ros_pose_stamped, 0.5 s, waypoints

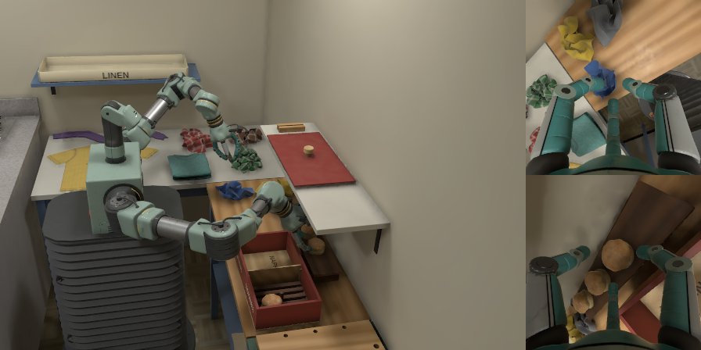R 655 -253 115, 64 0 -77, -77 0 -64, 76, tips 0 -46 146, 40 23 147, -40 23 146. L 449 160 231, 37 -4 -93, -11 -99 0, 32, tips 0 24 146, 21 -12 146, -20 -12 146. Base. Camera 127 -1621 1156, 22 85 -49, 97 -22 4
right_pose: {position: {x: 0.6551, y: -0.2531, z: 0.1146}, orientation: {x: -0.665, y: 0.665, z: -0.241, w: 0.239}}
right_gripper: {position: 0.0756}
right_thumb: {thumb_x: 0.0000, thumb_y: -0.0457, thumb_z: 0.1463}
right_index: {index_x: 0.0396, index_y: 0.0228, index_z: 0.1467}
right_middle: {middle_x: -0.0400, middle_y: 0.0226, middle_z: 0.1461}
left_pose: {position: {x: 0.4485, y: 0.1600, z: 0.2312}, orientation: {x: 0.980, y: -0.053, z: 0.190, w: 0.011}}
left_gripper: {position: 0.0316}
left_thumb: {thumb_x: 0.0000, thumb_y: 0.0239, thumb_z: 0.1465}
left_index: {index_x: 0.0207, index_y: -0.0116, index_z: 0.1464}
left_middle: {middle_x: -0.0205, middle_y: -0.0122, middle_z: 0.1461}
base: {forward: 0.0000, left: 0.0000, turn_left: 0.000}

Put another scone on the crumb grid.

right_pose: {position: {x: 0.6786, y: -0.2501, z: 0.0797}, orientation: {x: -0.682, y: 0.683, z: -0.185, w: 0.185}}
right_gripper: {position: 0.0759}
right_thumb: {thumb_x: 0.0000, thumb_y: -0.0459, thumb_z: 0.1463}
right_index: {index_x: 0.0394, index_y: 0.0234, index_z: 0.1467}
right_middle: {middle_x: -0.0403, middle_y: 0.0227, middle_z: 0.1461}
left_pose: {position: {x: 0.4484, y: 0.1601, z: 0.2312}, orientation: {x: 0.980, y: -0.053, z: 0.190, w: 0.012}}
left_gripper: {position: 0.0319}
left_thumb: {thumb_x: 0.0000, thumb_y: 0.0238, thumb_z: 0.1461}
left_index: {index_x: 0.0208, index_y: -0.0116, index_z: 0.1463}
left_middle: {middle_x: -0.0208, middle_y: -0.0123, middle_z: 0.1462}
base: {forward: 0.0001, left: 0.0002, turn_left: 0.000}
